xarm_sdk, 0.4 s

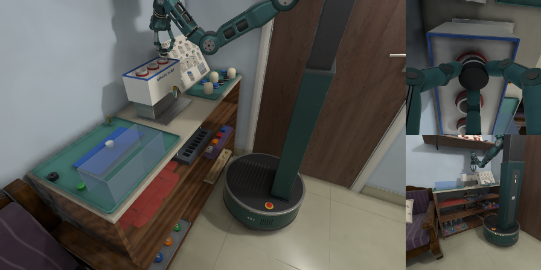R 599 128 1062, 0 -1 -100, -91 42 -1, 32, tips 0 -24 152, 22 12 152, -20 12 152. Base. Camera -75 1032 1362, 36 -71 -61, -90 -44 -2
arm.set_servo_cartesian([598.8, 128.4, 1061.5, -179.7, -0.2, -114.6])
arm.set_gripper_position(182)
arm.move_thumb(0.0, -24.2, 152.1)
arm.move_index(21.5, 12.4, 152.0)
arm.move_middle(-20.2, 11.6, 152.0)
base.move(0.0, 0.0, 0.0)

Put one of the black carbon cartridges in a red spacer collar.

arm.set_servo_cartesian([601.0, 143.7, 1053.2, -179.9, 0.0, -113.9])
arm.set_gripper_position(98)
arm.move_thumb(0.0, -11.5, 147.0)
arm.move_index(5.5, 3.0, 144.7)
arm.move_middle(-4.5, 2.4, 144.0)
